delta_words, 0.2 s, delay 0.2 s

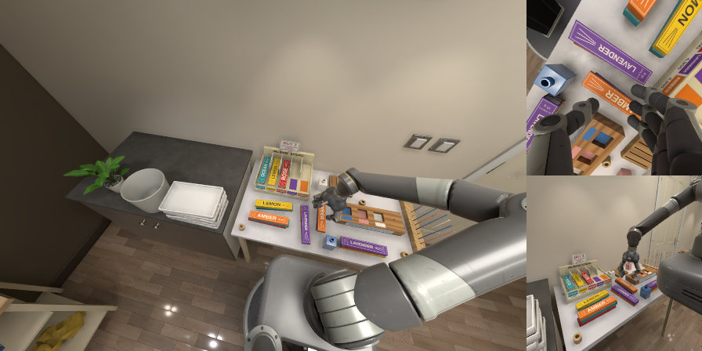R 312 815 401, -8 100 6, -37 -8 92, 52, tips 0 -38 176, 30 36 178, 0 37 178, -30 36 178. Base. Camera 950, 0 79 61, 100 0 0

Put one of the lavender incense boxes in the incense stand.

R right 86 down 2 near 96 tipnear 1 cw 25 tipright 1 close 1t500500500i500500500m500500500r500500500 B500500500
